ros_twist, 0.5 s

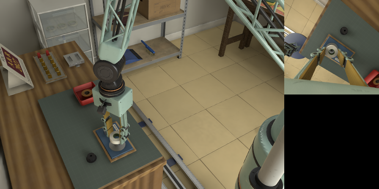R 457 458 98, 0 0 -100, 89 45 0, 54. Camera -187 709 921, 65 -37 -67, -50 -87 0

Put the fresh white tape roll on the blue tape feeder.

twist: {linear: {x: 0.000, y: -0.001, z: -0.054}, angular: {x: 0.00, y: 0.00, z: 0.00}}
gripper: {position: 0.045}
